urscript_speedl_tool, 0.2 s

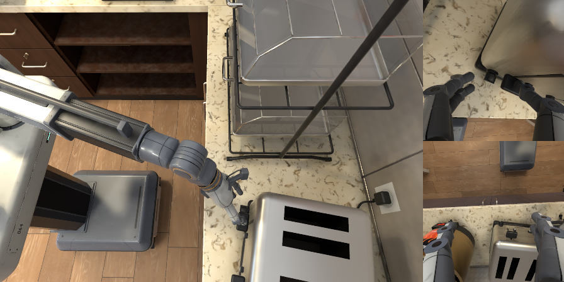R -87 453 -161, 1 100 0, 1 0 100, 126, tips 0 -75 146, 12 74 147, -12 74 147. L 69 668 93, 49 83 -26, 15 -38 -91, 69, tips 0 45 145, 12 -41 147, -12 -41 147. Camera 782, -1 92 40, 100 1 0

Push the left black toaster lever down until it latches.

speedl(in_tool([0.000, 0.000, 0.000, 0.00, 0.00, 0.00]), a=5) # right
rq_move(0) # right
set_thumb([0.000, 0.000, 0.000]) # right
set_index([0.000, 0.000, 0.000]) # right
set_middle([0.000, 0.000, 0.000]) # right
speedl(in_tool([0.013, 0.013, -0.029, 0.00, 0.00, 0.00]), a=5) # left
rq_move(149) # left
set_thumb([0.000, -0.005, 0.001]) # left
set_index([0.000, 0.000, 0.000]) # left
set_middle([0.000, 0.000, 0.000]) # left
